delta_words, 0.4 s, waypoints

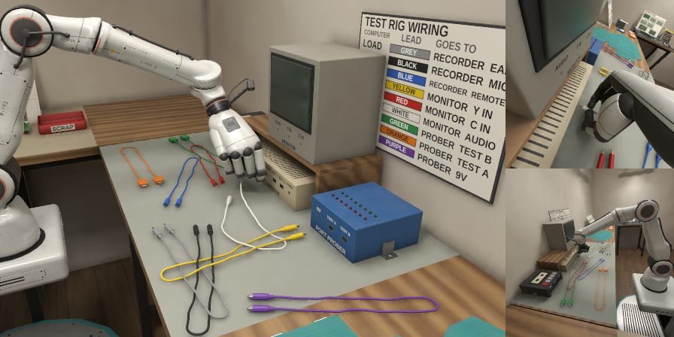R 6 484 1036, 23 96 12, 38 2 -92, 0, tips 25 54 154, 26 79 157, 9 64 89, -14 62 79, -31 59 72. Base. Camera 519, 0 40 92, 100 0 0

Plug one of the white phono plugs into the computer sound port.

R right 3 away 1 tipaway 0t502511494i502490495m500500500r500500500l500500500
